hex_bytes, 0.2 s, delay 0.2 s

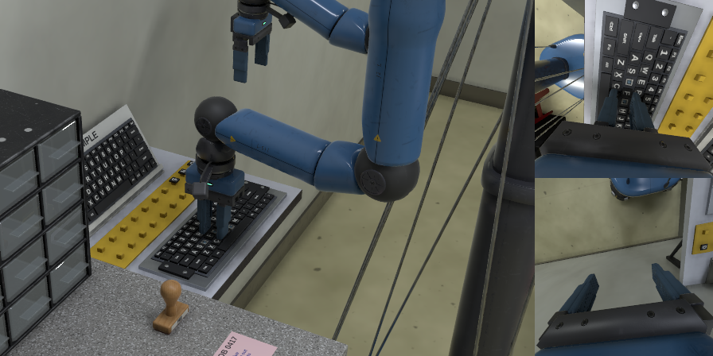R 5 806 1782, 0 100 0, -42 0 -91, 94. L -50 923 1333, 0 100 0, -91 0 41, 25. Base. Camera 952, 3 52 85, 100 -5 0

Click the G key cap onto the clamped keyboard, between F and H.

80080080080080080000069D94F7AC7FF7FF45ABCB800800800
